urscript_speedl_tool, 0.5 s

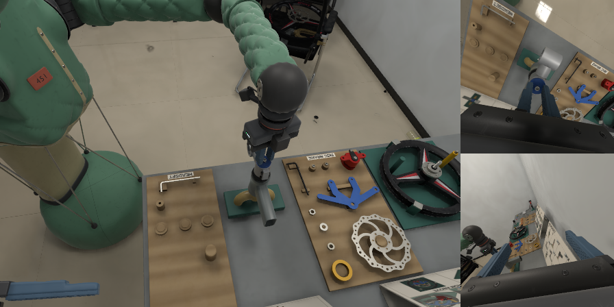R -121 323 -2, 97 23 11, 8 16 -98, 110. L 109 544 390, 0 100 0, 90 0 44, 19. Base. Camera 772, 4 81 59, 100 -5 0

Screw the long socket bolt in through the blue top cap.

speedl(in_tool([0.000, 0.001, 0.001, 0.00, 0.00, 0.00]), a=5) # right
rq_move(0) # right
speedl(in_tool([0.000, 0.000, 0.001, 0.00, 0.01, -1.01]), a=5) # left
rq_move(211) # left
set_base([0.000, 0.000, 0.000])
